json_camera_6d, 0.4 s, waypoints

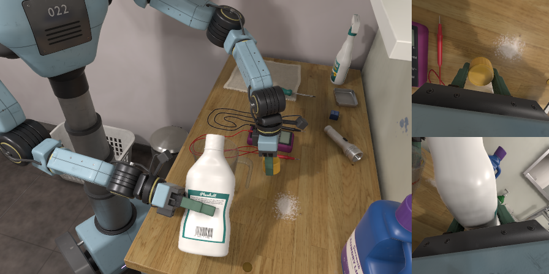R 10 162 679, 95 28 -12, -8 -14 -99, 59. L 186 80 868, 15 81 56, -25 58 -77, 48. Camera 705, 0 -74 -67
{"right": {"position": [0.010, 0.162, 0.679], "rotation": [0.298, -0.949, 0.108, -0.082, -0.138, -0.987], "gripper": 0.059}, "left": {"position": [0.186, 0.080, 0.868], "rotation": [0.956, 0.028, -0.291, -0.253, 0.579, -0.775], "gripper": 0.048}}

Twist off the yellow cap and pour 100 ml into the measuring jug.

{"right": {"position": [0.009, 0.160, 0.677], "rotation": [0.295, -0.949, 0.113, -0.086, -0.144, -0.986], "gripper": 0.054}, "left": {"position": [0.186, 0.111, 0.896], "rotation": [0.956, 0.027, -0.294, -0.254, 0.579, -0.775], "gripper": 0.043}}
